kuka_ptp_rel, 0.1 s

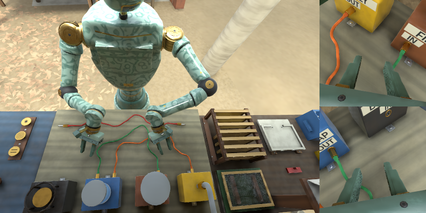R joints 36 19 -41 107 34 -118 -79, 557 -191 891, 64 -28 -72, -41 -91 0, 40. L joints 85 35 -104 106 60 -103 -39, 565 203 897, 65 30 -69, 41 -91 -1, 40. Torso joints 321. Base. Camera 764 70 1690, -50 13 -86, 7 99 11

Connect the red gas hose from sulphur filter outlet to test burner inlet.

R: PTP_REL {A1 -2.05, A2 -1.33, A3 1.94, A4 1.11, A5 -0.72, A6 -4.16, A7 2.90}
L: PTP_REL {A1 -0.25, A2 -0.09, A3 -0.04, A4 0.91, A5 4.04, A6 -5.38, A7 6.59}
